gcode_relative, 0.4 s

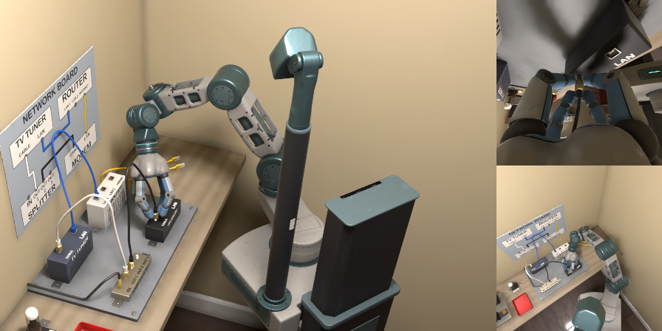R 322 302 93, -56 16 -81, -74 -53 41, 27, tips 0 -23 158, 23 0 157, 0 23 158, -23 0 158. Base. Camera -910 912 1312, 64 -47 -61, -55 -83 7

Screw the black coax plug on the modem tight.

G91 G1 X0.8 Y-0.1 Z-0.7 A-0.4 B-0.3 C2.4 S27.0
